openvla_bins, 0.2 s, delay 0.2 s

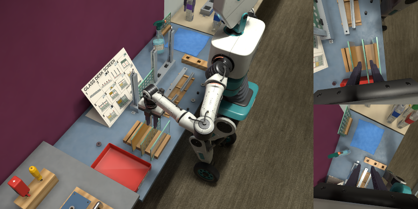R 210 -617 1797, 1 64 77, 97 19 -17, 39. L -26 107 1495, 1 64 77, 87 37 -32, 32. Base. Camera 2108, -1 -64 -77

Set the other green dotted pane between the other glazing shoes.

128 128 128 128 128 128 77 128 128 128 128 128 128 63 128 128 128
